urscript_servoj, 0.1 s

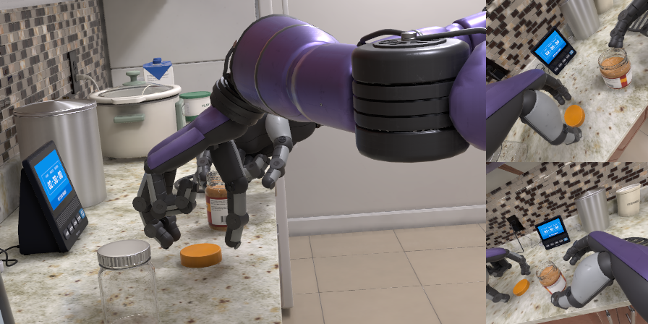R joints -36 89 27 107 124 -16 27, 757 -554 81, 29 79 -54, 94 -34 1, 108, tips 26 15 218, 41 149 219, 11 149 219, -17 71 115, -38 68 104. L joints 94 -12 -89 64 58 -71 61, 818 -300 51, 0 0 -100, -94 34 0, 93, tips 26 -22 218, 42 -142 219, 11 -141 220, -17 -71 116, -37 -69 104. Torso joints 417. Camera 677 1038 476, 4 -97 -22, -100 -2 -8
servoj([-0.6345, 1.5600, 0.4660, 1.8759, 2.1598, -0.2712, 0.4631]) # right
rq_move(91) # right
set_thumb([0.026, 0.015, 0.218]) # right
set_index([0.041, 0.149, 0.219]) # right
set_middle([0.011, 0.149, 0.219]) # right
set_ring([-0.017, 0.071, 0.115]) # right
set_little([-0.038, 0.068, 0.104]) # right
servoj([1.6489, -0.2109, -1.5534, 1.1104, 1.0051, -1.2388, 1.0674]) # left
rq_move(114) # left
set_thumb([0.026, -0.022, 0.218]) # left
set_index([0.042, -0.142, 0.219]) # left
set_middle([0.011, -0.141, 0.220]) # left
set_ring([-0.017, -0.071, 0.116]) # left
set_little([-0.037, -0.069, 0.104]) # left
set_torso([0.417])

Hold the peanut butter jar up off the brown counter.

servoj([-0.6349, 1.5625, 0.4652, 1.8726, 2.1601, -0.2731, 0.4631]) # right
set_middle([0.011, 0.149, 0.220]) # right
set_little([-0.037, 0.068, 0.104]) # right
servoj([1.6481, -0.2116, -1.5531, 1.1095, 1.0047, -1.2376, 1.0673]) # left
set_thumb([0.027, -0.022, 0.218]) # left
set_index([0.042, -0.142, 0.220]) # left
